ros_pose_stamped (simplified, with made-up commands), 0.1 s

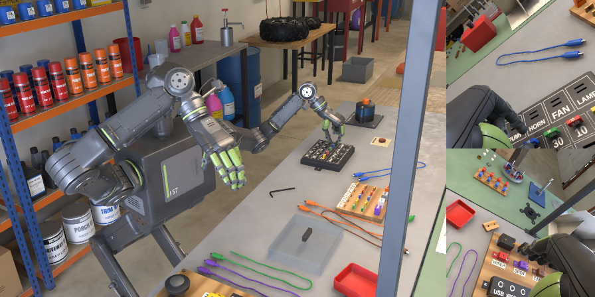R 420 -142 1185, 0 0 -100, 100 0 0, 96, tips 15 -12 123, 21 106 124, 4 106 125, -13 107 122, -28 104 102. L 240 649 923, 4 2 -100, -95 -30 -5, 5, tips 15 -33 124, 15 -61 126, 7 -44 69, -10 -40 61, -22 -40 56. Base. Camera 1055 -758 1676, -64 63 -44, 72 69 -5
right_pose: {position: {x: 0.4196, y: -0.1418, z: 1.1850}, orientation: {x: 0.707, y: 0.707, z: -0.001, w: 0.001}}
right_gripper: {position: 0.0960}
right_thumb: {thumb_x: 0.0149, thumb_y: -0.0120, thumb_z: 0.1231}
right_index: {index_x: 0.0211, index_y: 0.1056, index_z: 0.1242}
right_middle: {middle_x: 0.0039, middle_y: 0.1063, middle_z: 0.1253}
right_ring: {ring_x: -0.0125, ring_y: 0.1067, ring_z: 0.1216}
right_little: {little_x: -0.0281, little_y: 0.1043, little_z: 0.1022}
left_pose: {position: {x: 0.2399, y: 0.6493, z: 0.9231}, orientation: {x: -0.807, y: 0.590, z: -0.012, w: 0.019}}
left_gripper: {position: 0.0047}
left_thumb: {thumb_x: 0.0148, thumb_y: -0.0330, thumb_z: 0.1239}
left_index: {index_x: 0.0154, index_y: -0.0614, index_z: 0.1255}
left_middle: {middle_x: 0.0068, middle_y: -0.0440, middle_z: 0.0692}
left_ring: {ring_x: -0.0100, ring_y: -0.0405, ring_z: 0.0614}
left_little: {little_x: -0.0219, little_y: -0.0400, little_z: 0.0556}
base: {forward: 0.0000, left: 0.0000, turn_left: 0.000}

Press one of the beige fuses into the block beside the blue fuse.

right_pose: {position: {x: 0.4198, y: -0.1421, z: 1.1848}, orientation: {x: 0.707, y: 0.707, z: -0.001, w: 0.000}}
left_pose: {position: {x: 0.2592, y: 0.6330, z: 0.9460}, orientation: {x: -0.807, y: 0.590, z: -0.012, w: 0.019}}
left_gripper: {position: 0.0039}
left_thumb: {thumb_x: 0.0147, thumb_y: -0.0333, thumb_z: 0.1239}
left_index: {index_x: 0.0151, index_y: -0.0608, index_z: 0.1255}
left_middle: {middle_x: 0.0058, middle_y: -0.0433, middle_z: 0.0734}
left_ring: {ring_x: -0.0100, ring_y: -0.0404, ring_z: 0.0630}
left_little: {little_x: -0.0210, little_y: -0.0398, little_z: 0.0581}
base: {forward: 0.0000, left: 0.0000, turn_left: 0.001}
